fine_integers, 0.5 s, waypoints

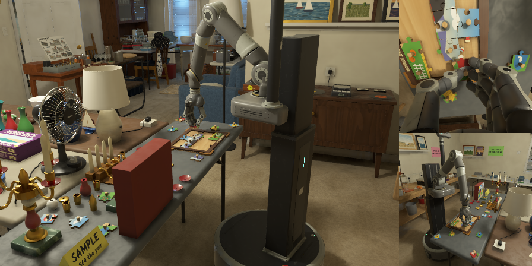R 538 -33 80, 1 0 -100, 99 15 1, 9, tips 0 -17 175, 30 15 178, 0 15 178, -30 13 177. Base. Camera -743 1473 722, 60 -72 -34, -77 -63 -2
53805,-3310,7987,20483,23742,152,855,0,-1658,17528,3034,1476,17775,0,1527,17807,-3034,1314,17703,0,0,0

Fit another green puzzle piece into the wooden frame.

43710,3089,7325,21731,22759,62,0,0,-1465,17461,3034,1465,17779,0,1317,17728,-3034,1324,17698,0,1,0
